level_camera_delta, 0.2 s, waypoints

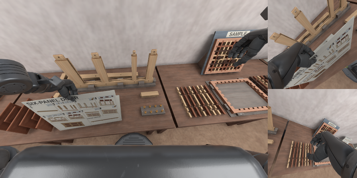R 411 226 309, 1 100 0, 30 -1 96, 40, tips 15 19 124, 21 74 126, 4 75 126, -12 75 121, -28 77 109. L -298 385 215, 2 97 -22, -4 -22 -97, 0, tips 16 -41 124, 23 -55 125, 3 -51 125, -12 -48 121, -28 -49 109. Base. Head 0 55. Camera 676, 0 82 57, 100 0 0

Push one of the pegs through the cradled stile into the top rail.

R500500500t500500500i500501500m500501500r500499500l500500500 L500499500500500500501t500473487i497515493m501508495r501503498l500500500 B500500500
